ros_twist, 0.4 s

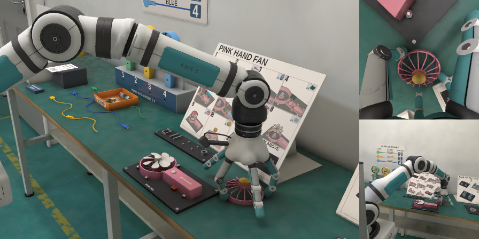R 633 -370 15, 0 0 -100, 99 -12 0, 91, tips 0 -54 147, 112 -36 130, 31 43 147, -32 44 147, -110 -36 132. Base. Camera 63 -948 545, 51 76 -40, 83 -56 0

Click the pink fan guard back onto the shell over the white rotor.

twist: {linear: {x: -0.001, y: 0.001, z: 0.006}, angular: {x: -0.01, y: -0.01, z: 0.00}}
gripper: {position: 0.074}
thumb: {thumb_x: 0.000, thumb_y: 0.066, thumb_z: -0.025}
index: {index_x: -0.020, index_y: 0.006, index_z: 0.018}
middle: {middle_x: -0.038, middle_y: -0.050, middle_z: -0.020}
ring: {ring_x: 0.038, ring_y: -0.053, ring_z: -0.020}
little: {little_x: 0.026, little_y: 0.008, little_z: 0.022}
cmd_vel: {linear: {x: 0.000, y: 0.000}, angular: {z: 0.000}}
